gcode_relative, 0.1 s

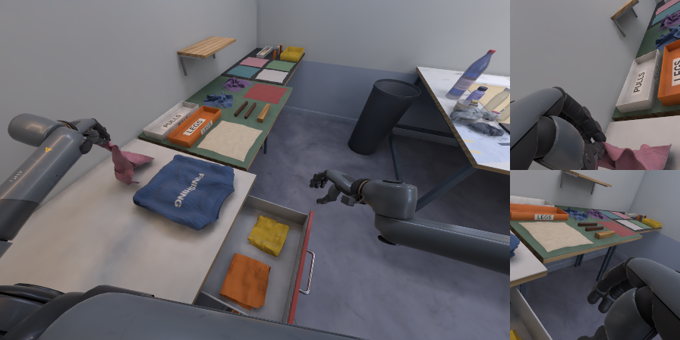R 480 -145 955, 5 36 -93, 96 23 14, 40, tips 17 18 123, 26 75 124, 6 75 125, -15 75 121. L 539 633 1026, 26 12 -96, -86 -43 -28, 0, tips 18 -46 120, 25 -59 125, 6 -56 123, -13 -53 121. Base. Head 9 49. Camera 128 12 1437, 65 10 -75, 15 -99 0

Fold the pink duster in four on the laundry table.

T1 G91 G1 X0.0 Y0.0 Z0.0 A0.0 B0.0 C0.0 S40.4
T2 G91 G1 X-7.8 Y1.1 Z18.4 A0.3 B-0.4 C-0.7 S0.0
